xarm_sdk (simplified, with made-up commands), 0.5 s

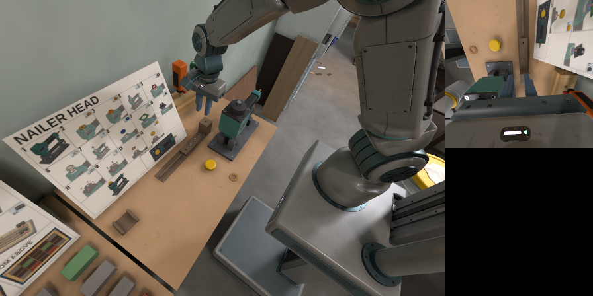R 529 45 194, 0 0 -100, 100 10 0, 21. Base. Camera 253 453 650, 24 -56 -79, -81 -57 16
arm.set_servo_cartesian([529.0, 44.8, 193.6, -179.8, 0.0, 95.5])
arm.set_gripper_position(162)
base.move(0.0, 0.0, 0.0)

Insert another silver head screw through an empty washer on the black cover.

arm.set_servo_cartesian([545.4, 74.9, 102.5, -179.9, -0.2, 74.3])
